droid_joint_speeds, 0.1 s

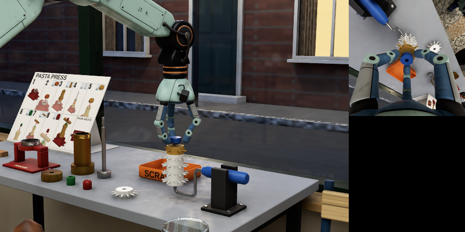R joints 22 36 70 4 64 -125, 550 -222 158, 2 0 -100, -20 98 -1, 37, tips 0 -27 147, 23 13 146, -23 14 147. Torso joints 223. Base. Camera -563 -803 403, 88 46 -15, 46 -89 0

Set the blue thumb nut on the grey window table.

[0.00, -0.04, 0.06, -0.01, -0.05, 1.96, 0.73, 0.000, 0.000, 0.000, 0.000, 0.000, 0.000, 0.000, 0.000, 0.000, 0.000, 0.000, 0.000, 0.00]
